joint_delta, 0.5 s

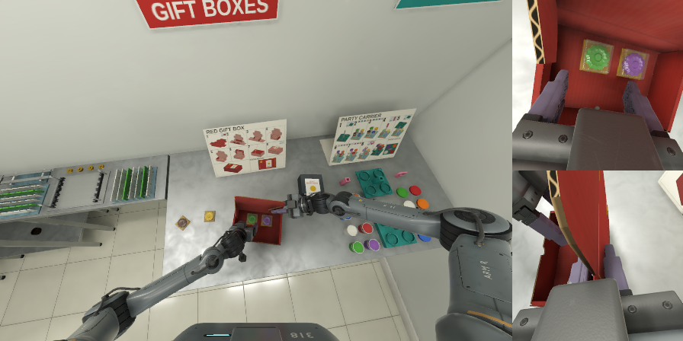R joints 59 48 -114 96 -7 21 41, 377 -84 1034, 1 84 -53, 100 -1 0, 19. L joints -1 29 -61 108 8 -60 55, 310 40 965, 40 -21 -89, -10 -98 18, 73. Torso joints 696. Base. Head 0 66. Camera 219 0 1806, 41 0 -91, 0 -100 0

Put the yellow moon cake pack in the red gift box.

R500500500499500500500499 L419608779539045609792509 B500500500
